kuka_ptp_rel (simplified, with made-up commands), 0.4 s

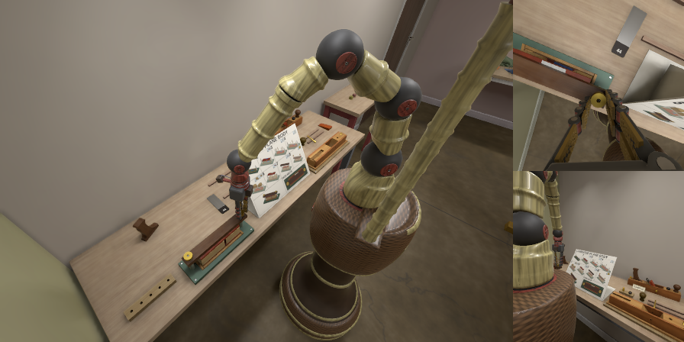R joints -34 10 39 99 0 31 -158, 442 278 124, 1 0 -100, 22 -98 0, 30. Torso joints 348. Base. Camera 105 758 914, 35 -63 -69, -86 -51 2

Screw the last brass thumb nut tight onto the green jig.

PTP_REL {A1 0.33, A2 -0.05, A3 0.09, A4 -0.05, A5 0.73, A6 -0.11, A7 45.73}
GRIP(25.5)
